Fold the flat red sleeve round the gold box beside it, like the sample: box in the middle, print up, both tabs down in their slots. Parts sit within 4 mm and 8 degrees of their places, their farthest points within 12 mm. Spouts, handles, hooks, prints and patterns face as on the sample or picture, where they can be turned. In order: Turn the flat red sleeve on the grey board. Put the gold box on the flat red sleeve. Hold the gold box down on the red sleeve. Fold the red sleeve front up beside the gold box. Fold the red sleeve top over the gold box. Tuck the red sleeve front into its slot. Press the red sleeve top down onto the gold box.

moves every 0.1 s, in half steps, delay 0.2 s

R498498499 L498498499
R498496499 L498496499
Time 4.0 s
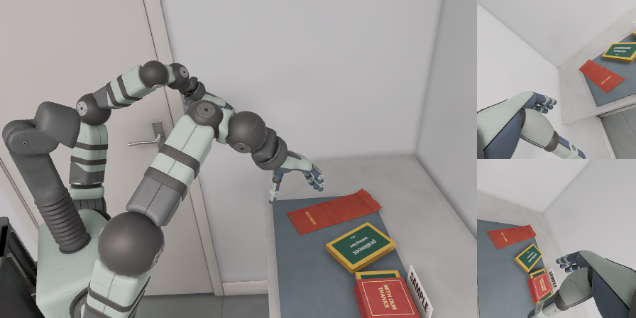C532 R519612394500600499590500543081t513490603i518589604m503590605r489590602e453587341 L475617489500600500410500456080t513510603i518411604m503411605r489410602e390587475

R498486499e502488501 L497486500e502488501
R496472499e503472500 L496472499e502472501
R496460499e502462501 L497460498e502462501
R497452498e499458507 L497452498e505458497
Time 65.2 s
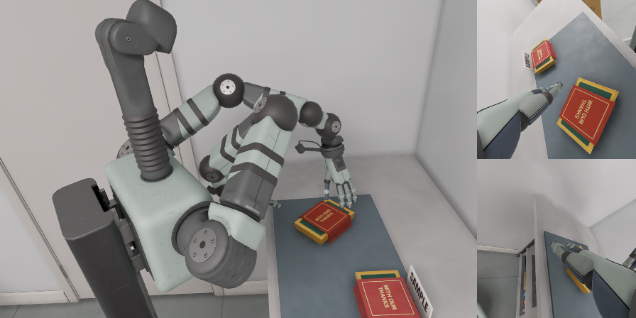C532 R495678448495600496574507567041t558573573i529623578m505632582r481624579e512578415 L553664461488593536458463583028t558427573i527389591m505381596r482389592e485583472

L499500499
hold
hold
hold
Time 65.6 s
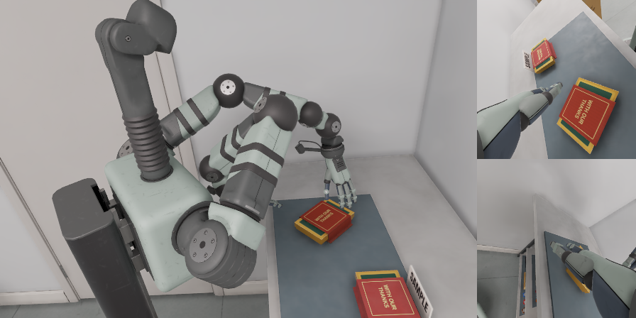C532 R495678448495600496574507567041t558573573i529623578m505632582r481624579e512578415 L553665461488593536458463583028t558427573i527389591m505381596r482389592e485584472

done
